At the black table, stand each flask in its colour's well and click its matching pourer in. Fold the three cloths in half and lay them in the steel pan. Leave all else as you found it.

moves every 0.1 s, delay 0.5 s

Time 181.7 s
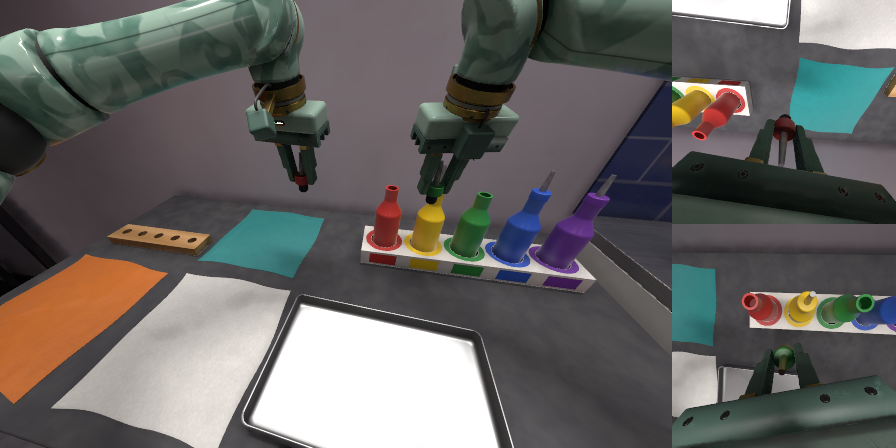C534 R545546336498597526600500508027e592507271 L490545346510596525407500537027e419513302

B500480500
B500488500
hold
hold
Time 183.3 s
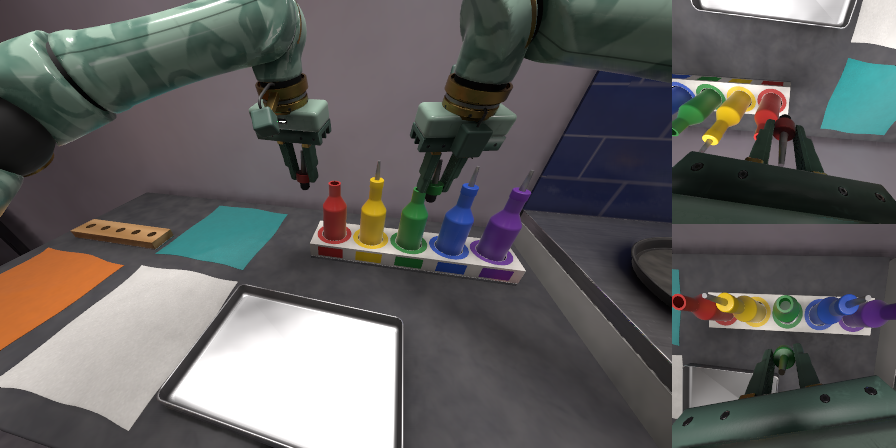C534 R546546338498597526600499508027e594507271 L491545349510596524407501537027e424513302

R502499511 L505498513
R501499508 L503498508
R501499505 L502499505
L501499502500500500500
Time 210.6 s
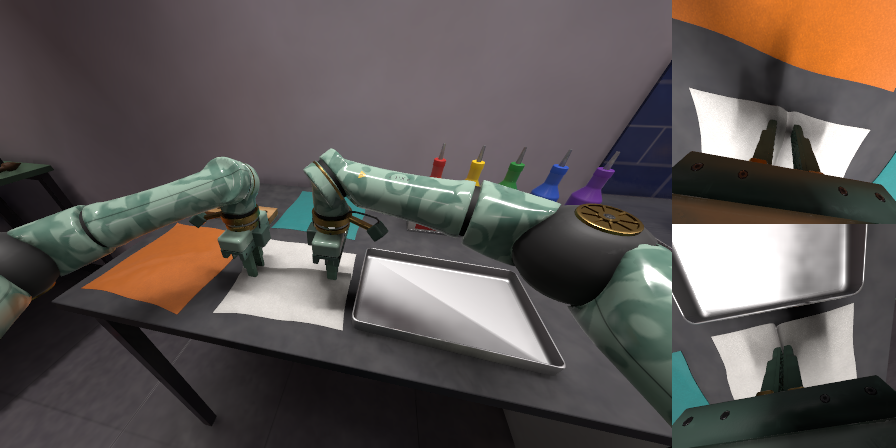C534 R503594333500600500481500402002e560538289 L459598341501600500520500598021e401554299

L500503500500500500497
hold
hold
hold
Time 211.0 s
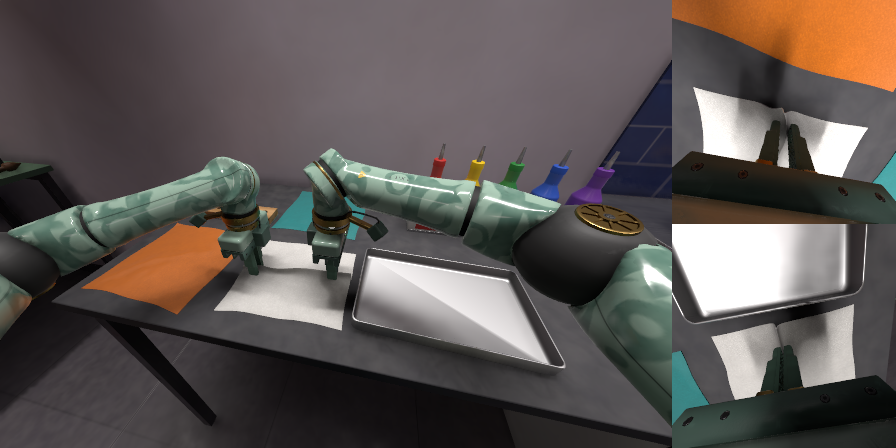C534 R503594333500600500481500402002e560538289 L459598341501600500520500598013e401554299

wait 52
L500502500
L500500500
R500499500 L500497499
R500497499 L499494499500500499500
R500494499 L499489499
R500491499 L500486499
R500487499 L500484500
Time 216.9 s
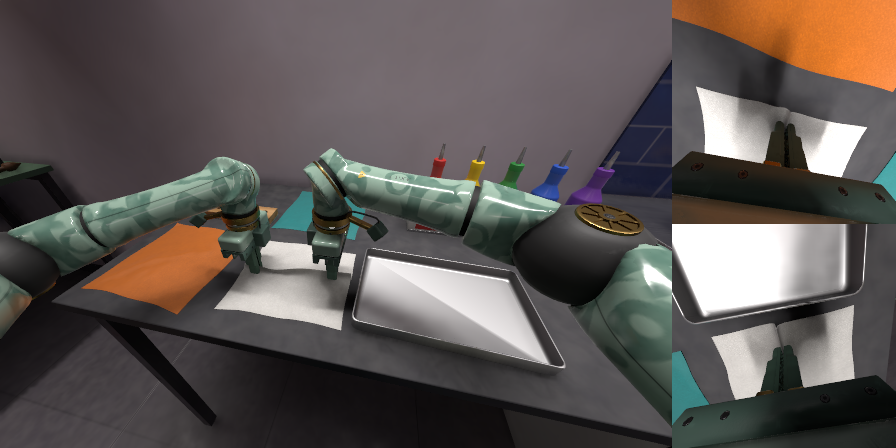C534 R503594333500600500481500402002e560538289 L459598341500600500520500598002e401554299

R501484499 L500483500
R501480499 L500480499
R501476499 L500478499
R501475499 L499477499
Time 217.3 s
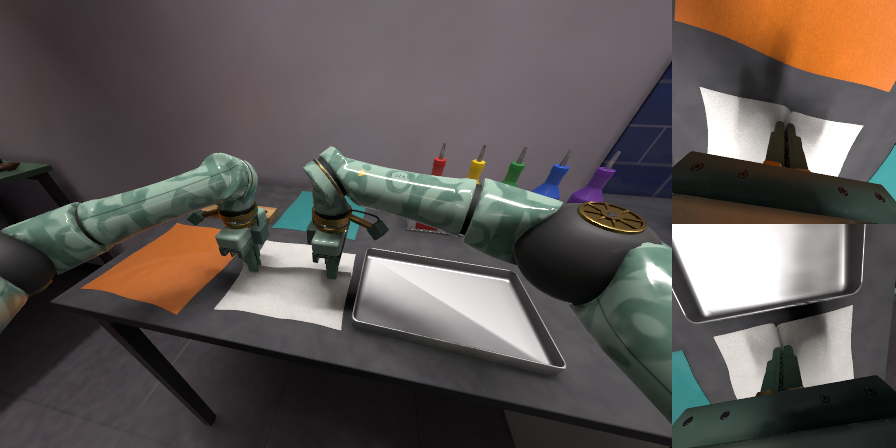C534 R503593333500600500481500402002e560538289 L459596341501600500520500598002e400553299

R501475499 L499477500
R501475499 L499476500
R501474499 L499476499
R501474499 L499476499
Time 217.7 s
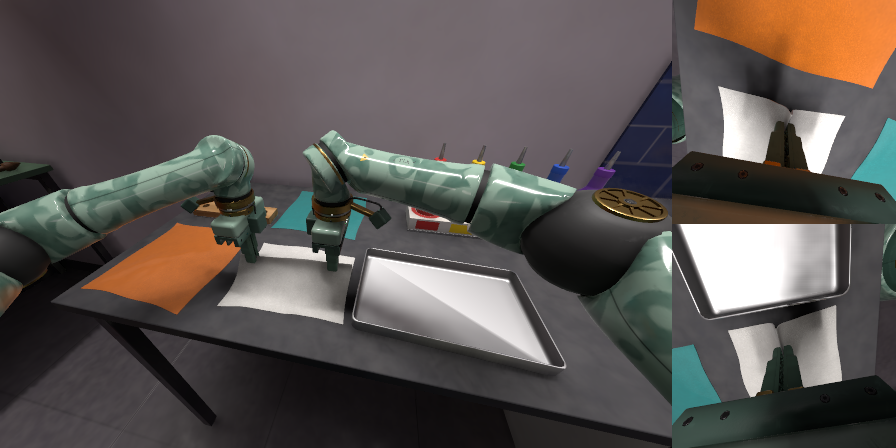C534 R503587333500600501481501402002e560533288 L459589341501600500520500598002e401548299

R501476499 L499476500
R501479499 L499476500
R501483499 L499477500
R501488499 L499480500
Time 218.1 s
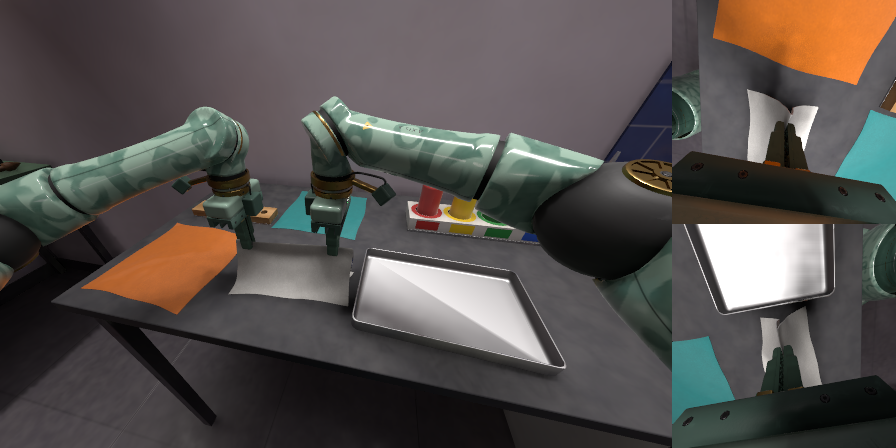C534 R504577333500600500481500402002e559527287 L459580341501600500520500598002e401542299

R502493499 L499484500
R502496499 L499489500
L499493500
hold
